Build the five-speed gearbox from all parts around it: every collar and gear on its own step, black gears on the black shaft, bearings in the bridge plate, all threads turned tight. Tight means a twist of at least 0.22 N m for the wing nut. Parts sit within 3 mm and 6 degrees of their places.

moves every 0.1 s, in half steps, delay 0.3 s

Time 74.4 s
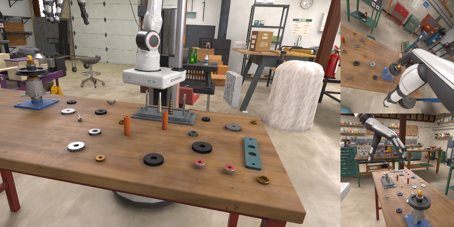C521 R387498513500600500455500410136t521485675i530648677m506649678r482650673l460647646e474431613

hold
Ri499500500m500498500
Ri497500500m500473498r500485502l500497502
Ri494500500m501437479r501441491l502469509
Ri493500499m502423446r502416458l509424494
Rm503444439r503429424l511414454
Rm502477456r501468434l507445436
Rm501495483r501494465l501486451
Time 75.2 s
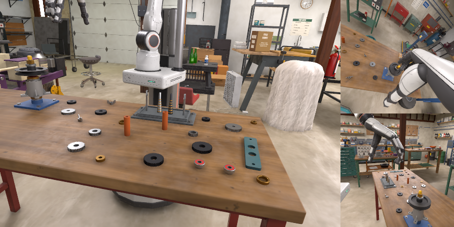C521 R387498513500600500455500410110t521484675i524647677m507585655r483589661l464609655e474431613

Rm500499491l500502478
Rm500500494r501500497l501501492
B500503500
Rl501500498 B500511500
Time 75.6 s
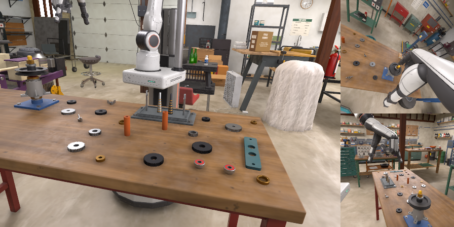C521 R387498513500600500455500411097t521484675i522643678m509562610r485557595l469555589e474431613

B499522500
Rl500500499 B499534500
B499544500
B499551500
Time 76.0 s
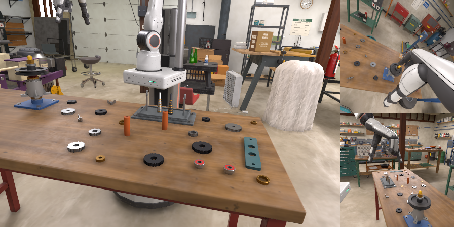C521 R390498511501600500455500410097t521484675i522643678m509562606r486557594l470555585e478431611

B499558500
B499563499
B499566499
B498566500
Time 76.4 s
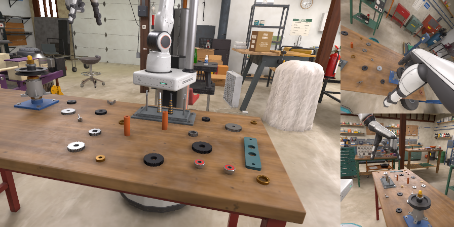C521 R410498502501600500455500410097t521484675i522643678m509562606r486557594l470555585e498431601

B498566500
B499561500
B499557500
R498500501 B499549500
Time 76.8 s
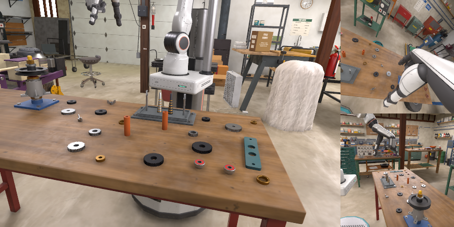C521 R436498489500600500455500411097t521484675i522643678m509562606r486557594l470555585e524431589

B499542499
B500532500
B500521500
B500511500
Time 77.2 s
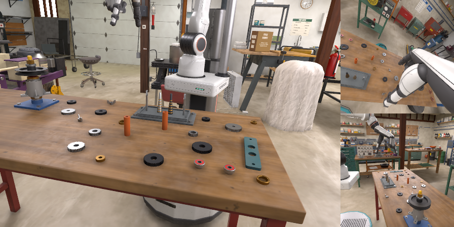C521 R456498480500600500455500411097t521484675i522643678m509562606r486557594l470555585e544431579

hold
hold
hold
hold
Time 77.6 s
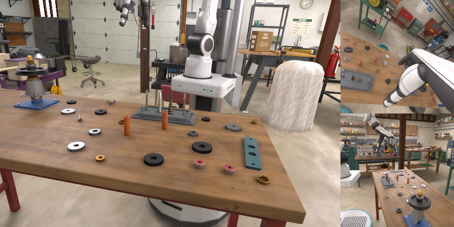C521 R461498477500600500455500411097t521484675i522643678m509562606r486557594l470555585e549431577

R497510484499492498500t500501500i500501500
R494524466499482496500t500506501i500495500
R491548451500472494500t500512501i500490500
R489566438500466494500t500515501i500488500
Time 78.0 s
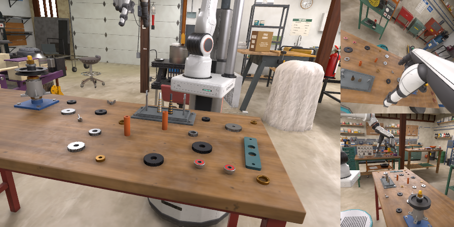C521 R461499475501600500459501409096t522485675i522643678m509562606r486557594l470555585e548431576

R487578433498464492500t500513501i500489500
R489580432496464493500t499513500i499488500
R490580436496466493500t499512500i499489500
R490582436496466493500t500511500i500489500
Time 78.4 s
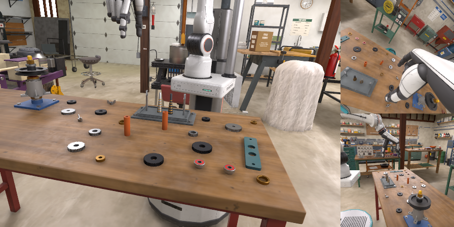C521 R459511463505600502480503402074t522500677i522630678m509562606r486557594l470555585e534430563

R490584440496464493500t500510500i500489495
R492580448496466493500t501509499i500489490
R495562464496472493500t500509494i501488481
R498544480496478495500t500509488i502489483
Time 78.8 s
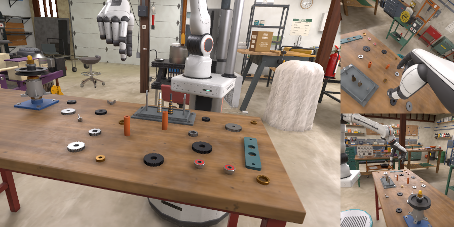C521 R457529450510599503507502400052t521514677i521614677m509562606r486557594l470555585e516434547

R498520494497488499500t501509484i501496491
Rt500504491i501497497
Rt501506489
hold
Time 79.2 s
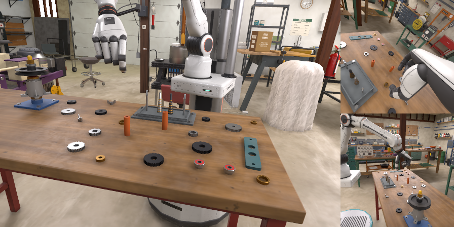C521 R456540444514599504523500403032t522527665i523600657m509562606r486557594l470555585e506440538

hold
Rt500499502
Rt500502502i501495498m500500498r500501499l501500498
R501496504t501500500i500500499m500500499r500501500l501500500
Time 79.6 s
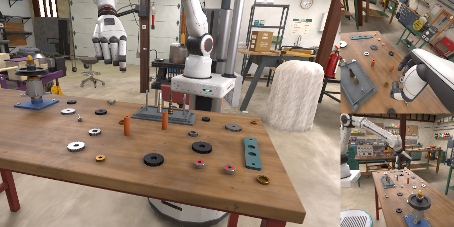C521 R456540444513599503523500403026t523533655i524599657m509562606r486557594l470555585e506440538

Rt500502498i500498499l500500499
Rt500501498i499503501m500500501r500500501l500500501
Rt500501499
hold
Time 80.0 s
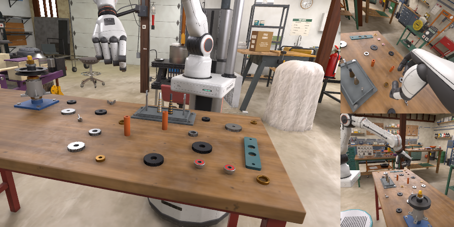C521 R456539444513599503523500403024t523534655i524598656m509562605r486557594l470555585e506440539

R503502501
R503512501e500512500
R501524502e500528500
R501536504e500540500
R501544502e497544499
R501550502e497544497
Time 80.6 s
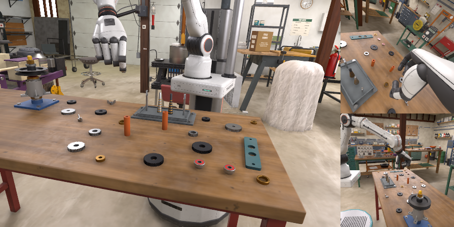C521 R456542444513599503523500403024t523535655i523599656m509562605r486557594l470555585e506442539

R501546502e497542499
R503540501e500540500
R503536501e500540500
R501538504e500542500
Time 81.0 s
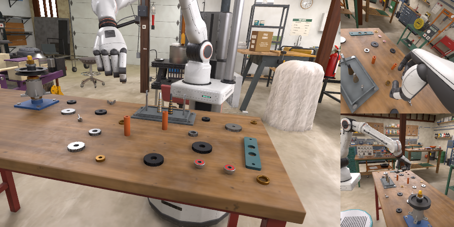C521 R456552444514599503523500403024t523535655i523599656m509562605r486557594l470555585e506452538

R501538504e500542500
R501542502e500542500
R503540501e499542498
R501538502e500542500
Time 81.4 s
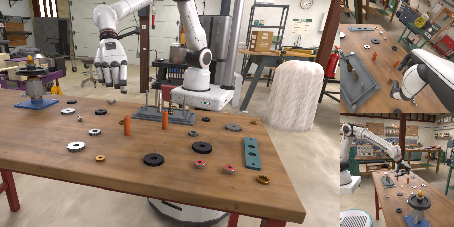C521 R456561444513599503523500403024t523535655i523599656m509562605r486557594l470555585e506461538

R501536502e500542500
R501538502e500542500
R501536502e500542500
R501526502e503538501
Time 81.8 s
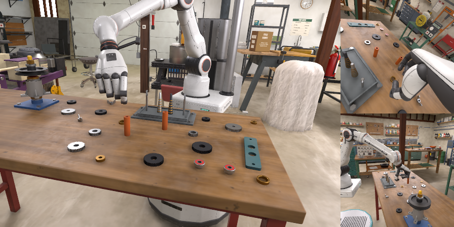C521 R456570444513599503523500403024t523535655i523599656m509562605r486557594l470555585e506470538

R501510502e503522501
hold
hold
hold
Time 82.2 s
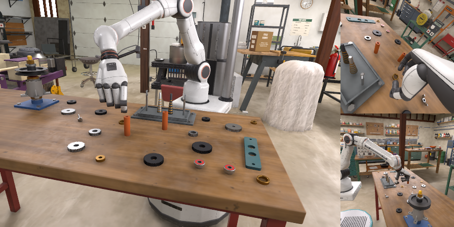C521 R456577444514599503523500403024t523535655i523599656m509562605r486557594l470555585e506477539

hold
R501516491
R502534480
R502548479
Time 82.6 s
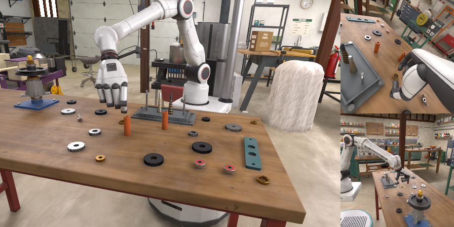C521 R456577444513599503523500403024t523535655i523599656m509562605r486557594l470555585e506477539

R499548484
R501538491
R501524497
R501508502
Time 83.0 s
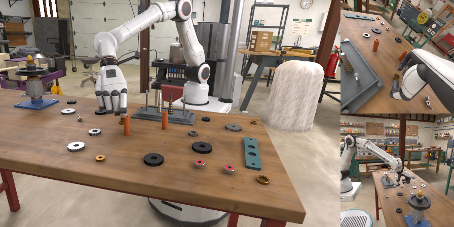C521 R456585441514599504523500403024t523535655i523599656m509562605r486557594l470555585e503480534

R501508502
hold
Rt500500501
hold
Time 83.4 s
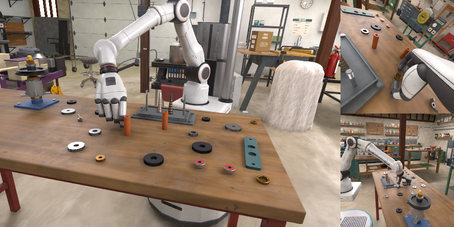C521 R456588439513599503523500403024t523534654i524598656m509562605r486557594l470555585e502481533

R501504502
R501500502t501503501i500498501
Rt501506501i501496501
hold
R501500504i500495500
Ri500495500
Rt500501500i500495500
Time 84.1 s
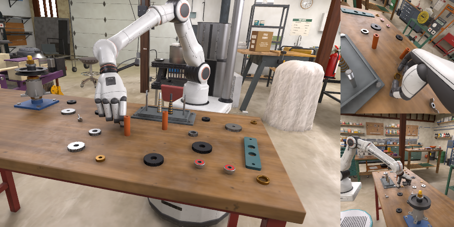C521 R456588439513599503523500403018t524539655i525595656m509562605r486557594l470555585e502481533

Rt500502500i501495500
Rt500503500i501495500
Rt500503500i500495500
R501500502t499500500i499500500
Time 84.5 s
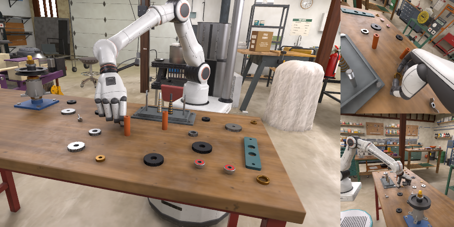C521 R456588440513599503523500403013t524541654i525590656m509562605r486557594l470555585e502481533

Rt500502499i500498499m500500499r500500499l501500499
Rt501505498i501495497m500500496r500500496l501500496
Rt501508497i502492496m500500495
Rm500500495r500500496l501501496
Rt501509497i502491496m500500495r500500496l501501496
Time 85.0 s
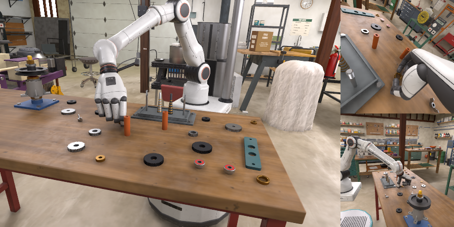C521 R456588440513599503523500403011t524543654i525588656m509562604r486557593l470555584e502481533

Ri501491497m500500496r500500496
Rm500500496r500501496l500501497
R501498502m500500496r500501496l500501497
R501490502m500500496r500501496l500501497
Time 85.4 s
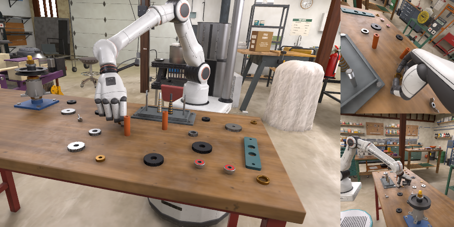C521 R456588440513599503523500403010t525543654i526587656m509562597r486557587l470556578e502481533

R503476503m500500496r499501496l500501497
R513452508500496500500t500509497i501491497m500501496l500501497
R524434517499490498500t500507498i501493498r499502498l500501498
R543428529500486500500i501494498m500502498r500502498l500501498
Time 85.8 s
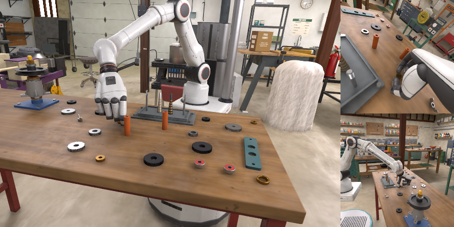C521 R456586440513599503523500403008t525544654i525586656m509562592r486558582l470558575e503480534

R556428539500484500500t501508497i501493496l500501499
R569430545502482499500t501509497i501492496r500502499
R572438549501482497500t501509496
R577444551501482497500
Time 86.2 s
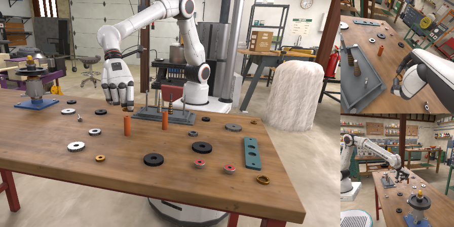C521 R466570447512599504534499406009t524544655i525585657m509564589r486560580l469559572e511475541

R580450554503480497500
R578464553503480497500
R569480547503482497500
R548504533503484497500
